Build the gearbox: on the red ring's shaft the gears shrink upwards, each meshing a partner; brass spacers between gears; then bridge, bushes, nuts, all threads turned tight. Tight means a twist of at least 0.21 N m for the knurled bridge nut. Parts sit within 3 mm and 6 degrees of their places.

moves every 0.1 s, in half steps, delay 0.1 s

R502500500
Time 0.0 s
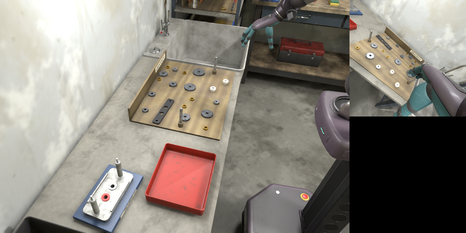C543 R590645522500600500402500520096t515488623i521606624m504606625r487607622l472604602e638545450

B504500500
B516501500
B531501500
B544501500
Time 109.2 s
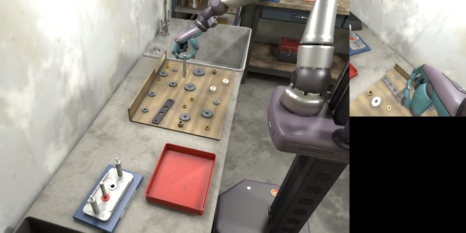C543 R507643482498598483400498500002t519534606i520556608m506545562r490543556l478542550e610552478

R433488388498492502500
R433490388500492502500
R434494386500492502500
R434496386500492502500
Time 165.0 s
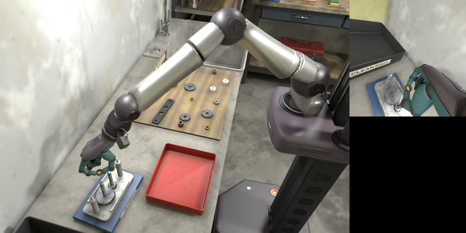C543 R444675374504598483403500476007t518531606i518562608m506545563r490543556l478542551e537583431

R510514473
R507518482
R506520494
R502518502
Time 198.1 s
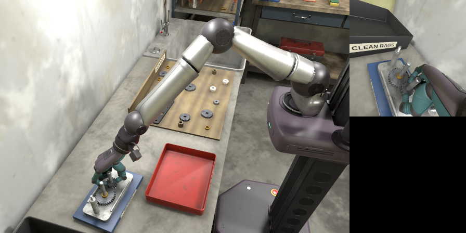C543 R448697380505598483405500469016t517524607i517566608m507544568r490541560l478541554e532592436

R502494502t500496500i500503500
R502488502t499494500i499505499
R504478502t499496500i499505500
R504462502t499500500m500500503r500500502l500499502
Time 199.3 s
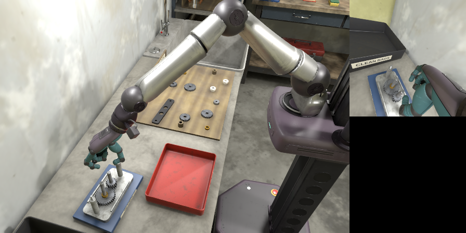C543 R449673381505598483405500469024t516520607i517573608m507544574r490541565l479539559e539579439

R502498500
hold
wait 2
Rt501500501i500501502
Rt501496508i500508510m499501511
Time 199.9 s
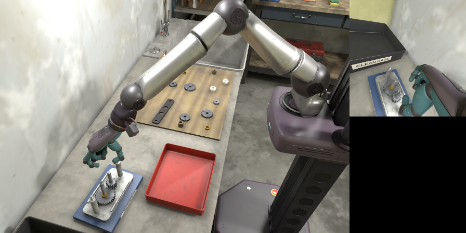C543 R448672380505598483405500469024t516520607i517574608m507544574r490540566l478539560e539579439

Rt503485515i501520516m498511532
Rt500474514i504527512m499541546
Rt499475507i507521505m501554535
Rm502542515
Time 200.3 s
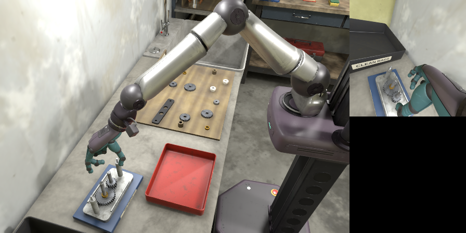C543 R448672380505598483405500469082t517495624i520603624m505580623r490540566l478539560e539579439

Rt498494500i503503500m501524502
Rt498497499m500512500
hold
hold
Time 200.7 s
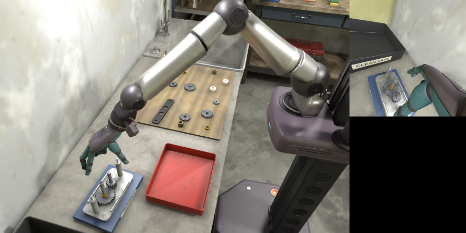C543 R448672380505598483405500469096t515488623i523605625m506606625r490540566l478539560e539579439

R507484508t500515502i500488501m500488500e503496512
R511470517i500487501
R521460539t500512501i500489500m500488500
R530464560502502500500i500492499
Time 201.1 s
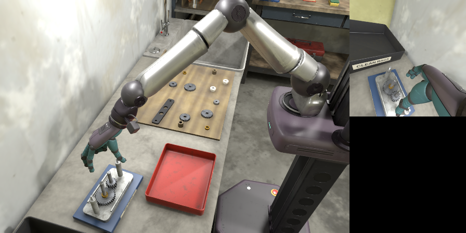C543 R450669383505598483405500469076t515502626i523592626m506594625r490540566l478539560e541577442

R541470581i500497500m500495500
R550476597504502500500t500503498i500497500m500495500
R557484609504502502500t500499500i500497500m500497500
R560490614504502502500t500505501i500495500m500495500r500500498l501501498
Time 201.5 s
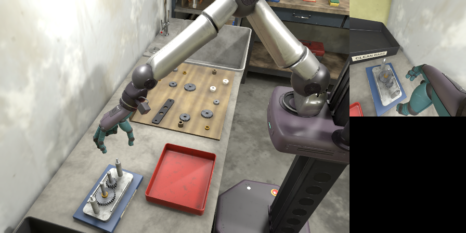C543 R458664400504599485404500471067t515505624i523586625m506588625r490540566l478539560e550569452

R560498618504502502500t500503500i501500500m500499500r500500501l501500500
R560500618504502500500t500508500i500499500m500498500r500500499l500500499
R560504616504502500500t500500499i500502500m500501500r500500501l500500501
R560506616504502500500
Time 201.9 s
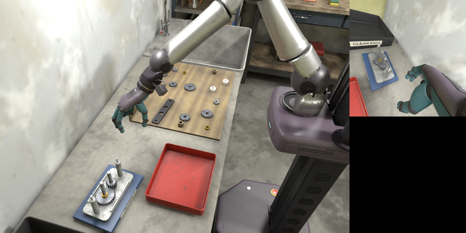C543 R468664421503599488404500472060t515511625i523585625m506586625r490540565l478539559e561564465

R562510616504502500500
R560512618504502502500
R560514616504502502500
R560516616504502502500e565514578
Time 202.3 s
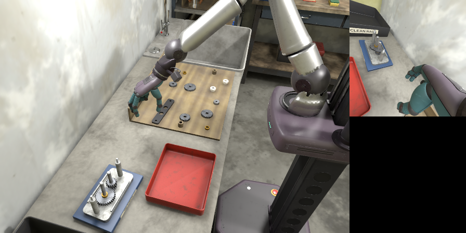C543 R479666442502600490404499473064t515508624i523586625m506586625r490540566l479539559e572563478

R560516616504502500500
R560518616504502500500
R560520614504502500500
R560522614504502502500
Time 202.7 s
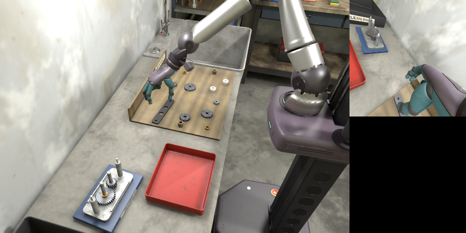C543 R489670464502600493403500475064t515508624i523586625m506586625r490540566l479539559e585567491

R560524614504502502500
R559526612504502502500
R557526613
R557528613504504500500
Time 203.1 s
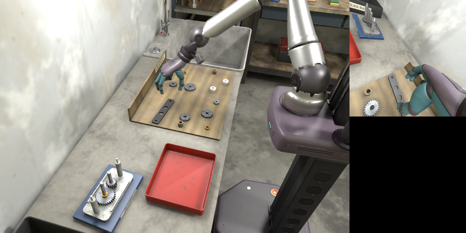C543 R500675485500600495403499476064t515508624i523586625m506586625r490540566l479539559e598573502

R557532613
R557534611504502502500
R557538609504502502500
R557540607504502502500
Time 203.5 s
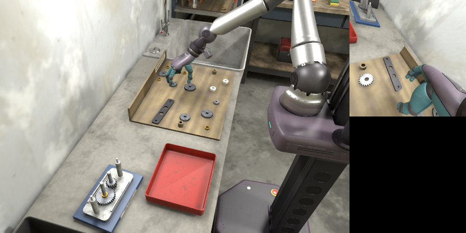C543 R510681505500600497403499477064t515508624i523586625m506586625r490540566l479539559e611583510

R553544599504502502500
R546546589504502502500
R539548574504502500500e534558524
R530546558
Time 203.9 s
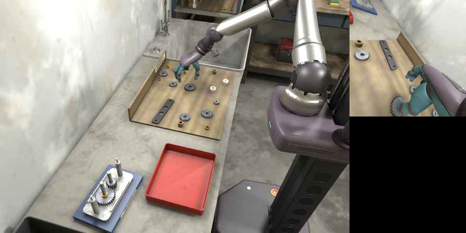C543 R518689522499600499402499479064t515508624i523586625m506586625r490540566l479539559e619593515

R522542537
R513536521
R507524508
hold
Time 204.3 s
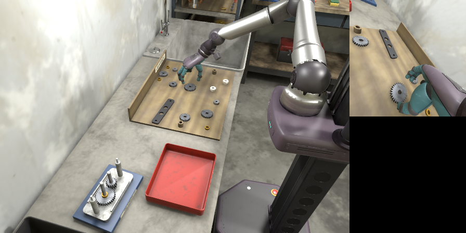C543 R521697528499600499402499479064t515508624i523586625m506586625r490540566l479539559e621600518

hold
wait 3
R500498496
R500498494
hold
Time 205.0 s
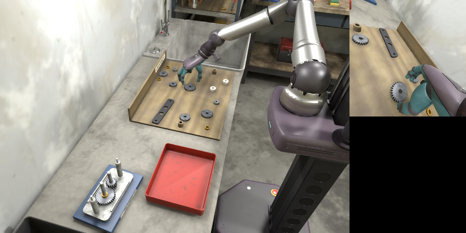C543 R521697528499600500402499479064t515508624i523586625m506586625r490540566l479539559e621600518

hold
hold
R502504498
R502510498
R502522498
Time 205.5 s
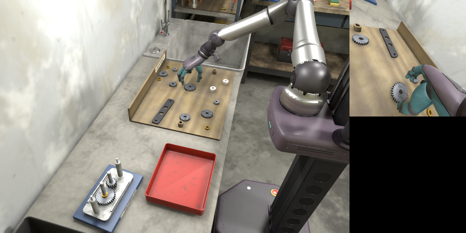C543 R521698528499600500402499479064t515508624i523586625m506586625r490540566l479539559e621600518

R502532498
R502532498
R500524498
R500516498
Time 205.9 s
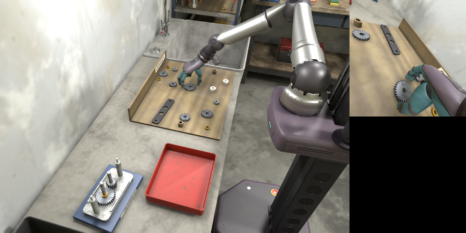C543 R521703528499600500402499479064t515508624i523586625m506586625r490540566l479539559e620604519

R502510498
R502506498
hold
hold
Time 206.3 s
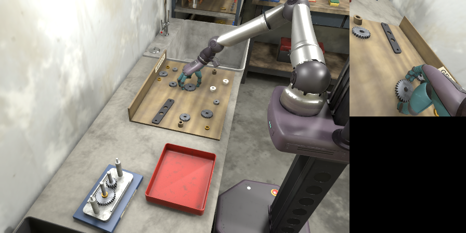C543 R521705528499600500402499479064t515508624i523586625m506586625r490540566l479539559e619605520

hold
Rt500506500i500495500m500495500
hold
Rt500506500i500495500m500495500
Rt500505500i500495500m500495500
Ri500495500m500495500
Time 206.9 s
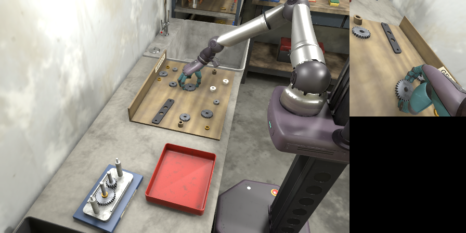C543 R521705528499600500402499479053t515513624i523581626m506581625r490540566l479539559e619605520

Rt500499500i500499500m500495500
Rt500504500i500499500m500499500
Rt501511499i500496499m500497499r500500498l500500498
Rt501518498i499493499m500495498r500500497l501500497
Ri499493499m500494498r500500497
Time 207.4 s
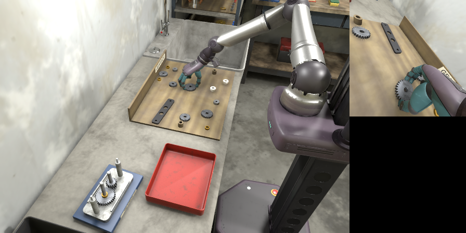C543 R521705528499600500402499479050t515514624i524578625m506578625r490540565l478539558e619605520

R500496498t501517498i499491499m500492499r500500497l501501497
R500488498r500500497
R500480498r500500497l500500498
R502470498m500492498r500500497l500500498
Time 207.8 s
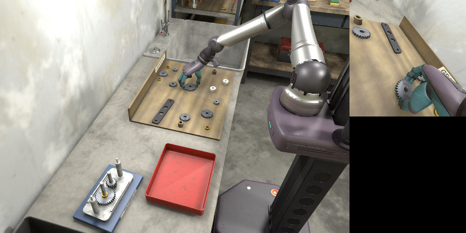C543 R521704528499600500402499479048t515515624i523578625m506578626r490540561l479540555e619604519

R502460498
R502452496r500501497l500501498
R500458498
R502474498
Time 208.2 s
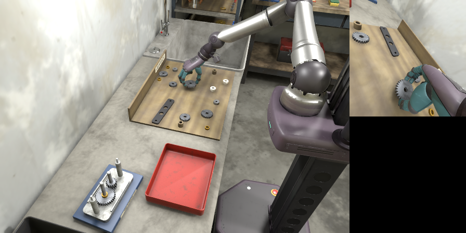C543 R521697528499600500402499479048t515515624i523578625m506578625r490541558l478540552e621599518

Rr500501499l500501499
hold
hold
R495478488r499501499
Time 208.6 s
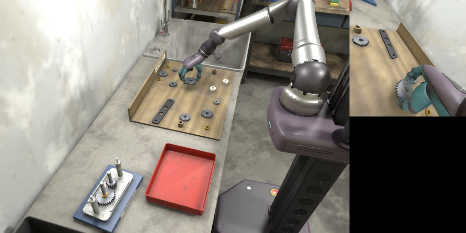C543 R521695528499600500402499479048t515515624i523578625m506578625r490542556l478542551e621599517

R491460479
R481444457
R474442440
R463440420
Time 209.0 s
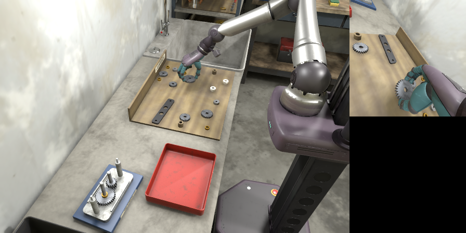C543 R518687522499600500402499479048t515515624i523578625m506578625r489542556l478542551e619591514

R456442407
R449446399
R449450393
R449454391
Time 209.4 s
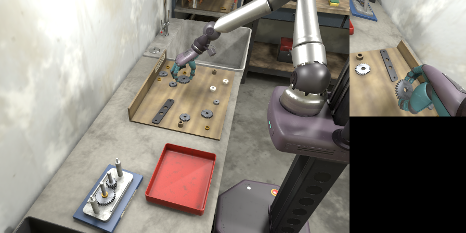C543 R509678504499600500402499479048t515515624i523578625m506578625r489542556l478542551e610578507

R449456391
R449458391
R447460389500498502500
R447462389
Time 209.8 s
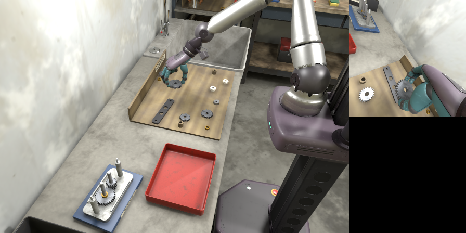C543 R499670485499600500402499479048t515515624i523578625m506578625r489542556l478542551e598567496

R447464389
R449466389
R447468389e439470430
R447468389e441474428
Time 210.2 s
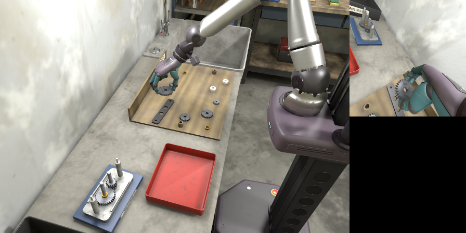C543 R489665464499600500402499478048t515515624i523578625m506578625r489542556l478542551e586560483

R447470389500498500500e441478424
R447472387e443482420
R447474387
R447474389
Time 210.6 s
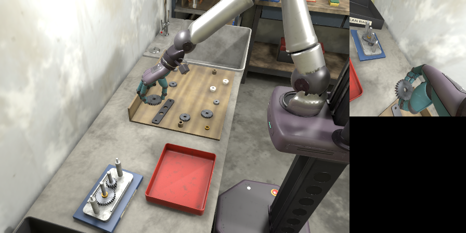C543 R479660444499600500403499477048t515515624i523578625m506578625r489542556l478542551e575556469

R447474389
R447478389
R447480387
R447482387
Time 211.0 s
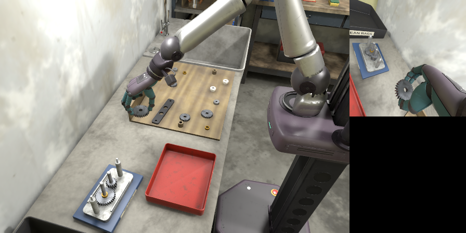C543 R469656424499600500403499477048t515515624i523578625m506578625r489542556l478542551e566556455

R447482387
R447484389
R447488389
R445492389
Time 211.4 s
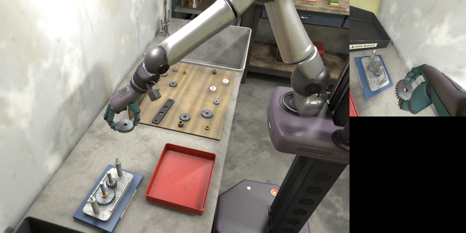C543 R458654403499600500403499477048t515515624i523578625m506578625r489542556l478542551e557560442

R447496391500498502500e444546442
R451502397e446550445
R456508407e450550445
R463514422e458548447
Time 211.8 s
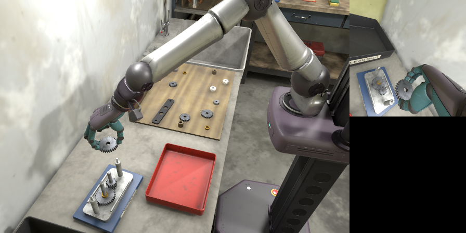C543 R449655384499600500403499476048t515515624i523578625m506578625r489542556l478542551e548569431

R470522438
R481528459
R490528475
R497518490
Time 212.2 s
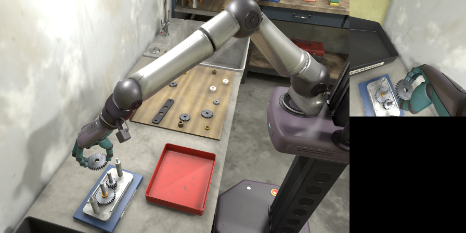C543 R444660374499600500403499476048t515515624i523578625m506578625r489542556l478542551e543575424

hold
hold
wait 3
R504496504
R504496506
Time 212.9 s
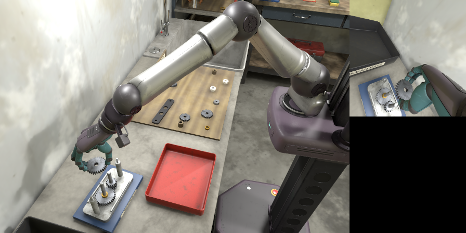C543 R444661374499600500403499476048t515515624i523578625m506578625r489542556l478542551e543576424

hold
hold
hold
R505518492
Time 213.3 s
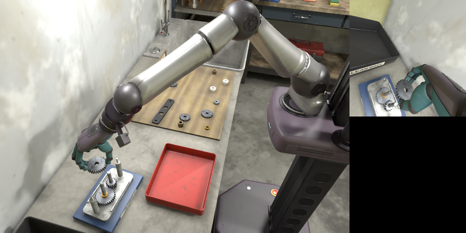C543 R444661374499600500403499476048t515515624i523578625m506578625r489542556l478542551e543576424

R507540484
R509556479
R507556484
R505544492
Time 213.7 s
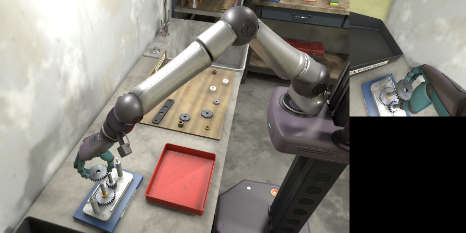C543 R445670371499600500403499476048t515515624i523578625m506578625r489542556l478542551e541579420

R504532498
R502522502t500517497i500492499r500501500
R502516502
R504514502
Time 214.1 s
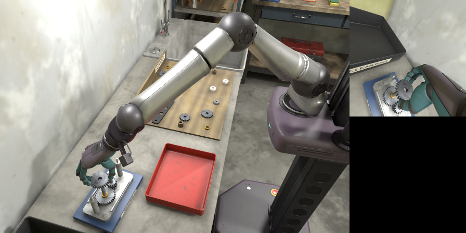C543 R445675370499600500403499476048t514515624i524578625m506578625r490543556l478542551e540581419

R504512502
R504510502
R502512502
R502524500
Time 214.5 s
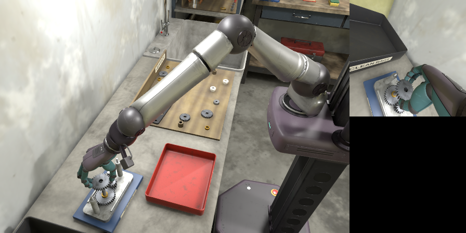C543 R445678370499600500403499476048t514515624i524578625m506578625r490543556l478542551e539582418

R502536500
R504546502
R502548502
R504542502
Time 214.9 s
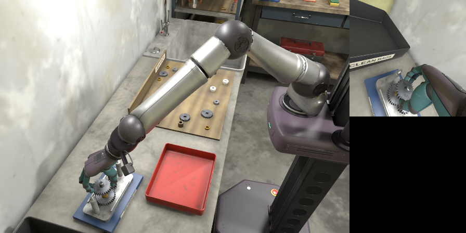C543 R445686370499600500403499476048t514515624i524578625m506578625r490543556l478542551e537586416

R502534502
R502522502
R502516502
R502510502t502517497
